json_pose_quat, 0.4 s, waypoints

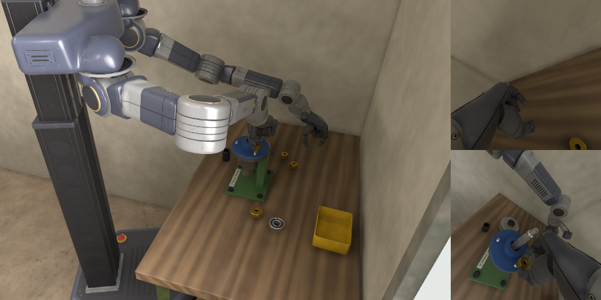R 464 -81 200, 0 0 -100, 53 85 0, 10, tips 15 29 124, 15 63 126, 7 45 62, -10 42 56, -22 42 51. L 719 73 78, 0 0 -100, -100 0 0, 21, tips 15 -21 124, 15 -73 126, 6 -43 74, -10 -40 66, -21 -39 59. Base. Camera 248 -970 821, 11 81 -58, 99 -12 2
{"right": {"position": [0.464, -0.081, 0.200], "rotation": [0.001, 0.275, 0.961, 0.001], "gripper": 0.010, "thumb": [0.015, 0.029, 0.124], "index": [0.015, 0.063, 0.126], "middle": [0.007, 0.045, 0.062], "ring": [-0.010, 0.042, 0.056], "little": [-0.022, 0.042, 0.051]}, "left": {"position": [0.719, 0.073, 0.078], "rotation": [0.000, -0.707, 0.707, 0.000], "gripper": 0.021, "thumb": [0.015, -0.021, 0.124], "index": [0.015, -0.073, 0.126], "middle": [0.006, -0.043, 0.074], "ring": [-0.010, -0.040, 0.066], "little": [-0.021, -0.039, 0.059]}, "base": [0.000, 0.000, 0.000]}

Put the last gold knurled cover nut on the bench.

{"right": {"position": [0.464, -0.082, 0.214], "rotation": [0.000, 0.279, 0.960, 0.001], "gripper": 0.000, "thumb": [0.016, 0.042, 0.121], "index": [0.017, 0.048, 0.121], "ring": [-0.010, 0.043, 0.056], "little": [-0.021, 0.041, 0.051]}, "left": {"gripper": 0.022, "index": [0.015, -0.072, 0.126], "middle": [0.007, -0.044, 0.074]}}
